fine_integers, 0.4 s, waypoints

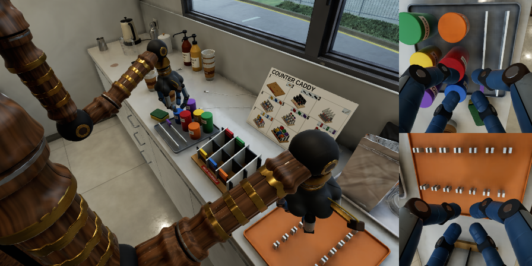R 549 -330 1056, 25 2 -97, -68 71 -16, 25, tips 0 -23 179, 22 0 178, 0 22 178, -23 0 178. L 532 380 1032, 13 -1 -99, -70 -70 -9, 32, tips 0 26 179, 25 0 179, 0 -25 179, -26 0 179. Base. Camera 174 -486 1641, 36 67 -65, 84 -54 -9
54912,-33042,105614,-11017,26767,-1122,2504,0,-2285,17874,2212,-47,17840,15,2179,17850,-2260,18,17829,53208,37988,103181,-28529,11891,-1914,3151,0,2567,17874,2538,26,17905,18,-2544,17881,-2561,34,17901,0,0,0

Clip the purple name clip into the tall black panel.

54910,-32980,105633,-11013,26766,-1115,2490,0,-2299,17835,2223,-37,17838,8,2233,17844,-2249,21,17832,50827,45094,97754,-28405,11858,-2259,3175,0,2597,17913,2550,-53,17902,10,-2556,17879,-2571,35,17898,6,10,0
